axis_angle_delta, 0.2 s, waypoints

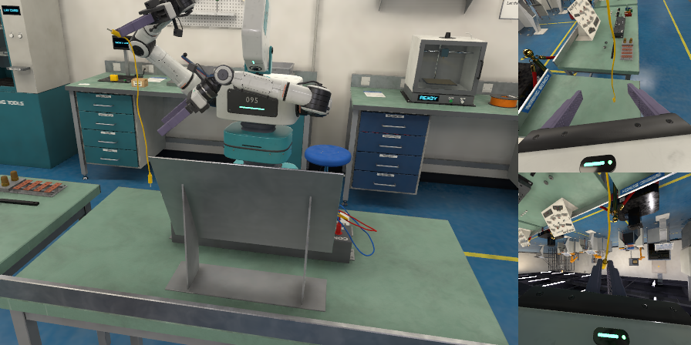R 507 -308 608, 84 -41 -35, 48 86 15, 12. L 478 -201 319, 28 -71 -64, -93 -37 0, 109. Base. Camera 1675 448 725, -89 -24 -39, -27 96 3

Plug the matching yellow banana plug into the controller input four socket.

right position: 0.0 0.0 0.0; gripper: 0.0
left position: 1.7 -4.3 0.2; rotation: 0.49 0.51 -0.71 0.2
base: 0.0 0.0 0.0
